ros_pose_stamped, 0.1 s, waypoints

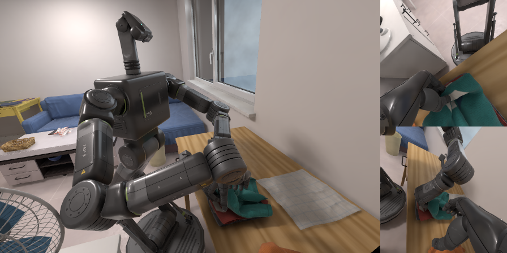R 458 -213 966, 0 0 -100, 3 100 0, 73, tips 15 3 124, 21 90 125, 4 91 125, -13 91 122, -27 91 108. L 392 -94 841, 34 27 -90, 71 55 43, 0, tips 19 -39 124, 21 -55 127, 3 -50 125, -13 -47 121, -27 -49 109. Base. Camera 540 -607 1362, -40 83 -39, 91 41 -7
right_pose: {position: {x: 0.4580, y: -0.2131, z: 0.9658}, orientation: {x: -0.016, y: -1.000, z: -0.002, w: 0.000}}
right_gripper: {position: 0.0728}
right_thumb: {thumb_x: 0.0146, thumb_y: 0.0026, thumb_z: 0.1242}
right_index: {index_x: 0.0208, index_y: 0.0904, index_z: 0.1254}
right_middle: {middle_x: 0.0042, middle_y: 0.0905, middle_z: 0.1249}
right_ring: {ring_x: -0.0126, ring_y: 0.0910, ring_z: 0.1219}
right_little: {little_x: -0.0275, little_y: 0.0913, little_z: 0.1085}
left_pose: {position: {x: 0.3924, y: -0.0942, z: 0.8409}, orientation: {x: 0.430, y: 0.875, z: 0.200, w: 0.097}}
left_gripper: {position: 0.0000}
left_thumb: {thumb_x: 0.0191, thumb_y: -0.0390, thumb_z: 0.1244}
left_index: {index_x: 0.0210, index_y: -0.0550, index_z: 0.1270}
left_middle: {middle_x: 0.0033, middle_y: -0.0498, middle_z: 0.1253}
left_ring: {ring_x: -0.0126, ring_y: -0.0474, ring_z: 0.1213}
left_little: {little_x: -0.0272, little_y: -0.0485, little_z: 0.1093}
base: {forward: 0.0000, left: 0.0000, turn_left: 0.000}

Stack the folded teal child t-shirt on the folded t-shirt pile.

right_pose: {position: {x: 0.4584, y: -0.2128, z: 0.9656}, orientation: {x: -0.021, y: -1.000, z: -0.002, w: 0.002}}
right_gripper: {position: 0.0729}
right_thumb: {thumb_x: 0.0147, thumb_y: 0.0027, thumb_z: 0.1242}
right_index: {index_x: 0.0208, index_y: 0.0905, index_z: 0.1254}
right_middle: {middle_x: 0.0043, middle_y: 0.0913, middle_z: 0.1249}
right_ring: {ring_x: -0.0125, ring_y: 0.0912, ring_z: 0.1218}
right_little: {little_x: -0.0275, little_y: 0.0921, little_z: 0.1083}
left_pose: {position: {x: 0.3905, y: -0.0953, z: 0.8348}, orientation: {x: 0.431, y: 0.876, z: 0.197, w: 0.095}}
left_thumb: {thumb_x: 0.0192, thumb_y: -0.0700, thumb_z: 0.1097}
left_index: {index_x: 0.0193, index_y: -0.0325, index_z: 0.1173}
left_middle: {middle_x: 0.0047, middle_y: -0.0419, middle_z: 0.1207}
left_ring: {ring_x: -0.0126, ring_y: -0.0476, ring_z: 0.1213}
left_little: {little_x: -0.0271, little_y: -0.0493, little_z: 0.1093}
base: {forward: -0.0001, left: -0.0004, turn_left: 0.000}
